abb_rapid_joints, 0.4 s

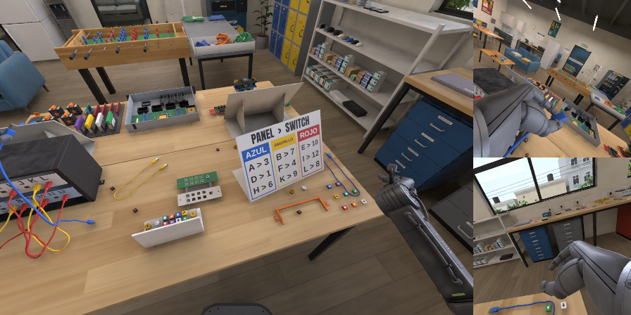R joints -8 45 2 104 -11 -62 136, 508 -511 225, 82 -6 -57, -7 -100 0, 12, tips 13 22 104, 13 57 105, 5 36 62, -8 34 56, -18 33 50. L joints -45 57 63 119 62 -41 89, 443 522 466, 81 -44 -39, -48 -88 0, 3, tips 13 -28 105, 13 -50 105, 5 -37 53, -9 -36 47, -18 -35 43. Torso joints 925. Base. Head 0 48. Camera 131 1 743, 67 0 -75, 0 -100 0
T_ROB_R: MoveAbsJ [-7.5,45.1,1.9,104.3,-11.1,-61.7,135.8], vmax, fine, tool0;
T_ROB_R: g_MoveTo 11.8;
T_ROB_R: Set_thumb [12.6,22.1,104.1];
T_ROB_R: Set_index [12.8,56.6,105.2];
T_ROB_R: Set_middle [5.1,36.5,62.2];
T_ROB_R: Set_ring [-8.1,34.1,55.8];
T_ROB_R: Set_little [-18.0,32.9,50.2];
T_ROB_L: MoveAbsJ [-44.6,56.6,63.2,119.1,61.6,-41.0,88.9], vmax, fine, tool0;
T_ROB_L: g_MoveTo 2.8;
T_ROB_L: Set_thumb [13.0,-28.2,104.7];
T_ROB_L: Set_index [13.4,-49.7,105.3];
T_ROB_L: Set_middle [5.4,-37.5,53.0];
T_ROB_L: Set_ring [-8.7,-35.7,47.2];
T_ROB_L: Set_little [-18.3,-35.0,42.8];
Set_torso [925.1];
Set_base [0.0,0.0,0.0];
Set_head [0.0,48.1];

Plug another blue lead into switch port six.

T_ROB_R: MoveAbsJ [-7.4,45.1,1.9,104.2,-11.1,-61.8,135.8], vmax, fine, tool0;
T_ROB_R: g_MoveTo 12.0;
T_ROB_R: Set_thumb [12.6,22.0,104.1];
T_ROB_R: Set_index [12.8,56.7,105.3];
T_ROB_R: Set_middle [4.8,36.6,61.6];
T_ROB_R: Set_little [-17.9,32.9,50.3];
T_ROB_L: MoveAbsJ [-48.0,42.5,63.2,121.4,63.9,-38.4,76.5], vmax, fine, tool0;
T_ROB_L: g_MoveTo 0.0;
T_ROB_L: Set_thumb [14.2,-41.1,100.4];
T_ROB_L: Set_index [15.2,-38.1,101.2];
T_ROB_L: Set_middle [5.4,-37.5,52.9];
T_ROB_L: Set_ring [-8.9,-35.1,47.0];
T_ROB_L: Set_little [-17.9,-35.0,42.7];
Set_base [0.0,-0.1,0.0];
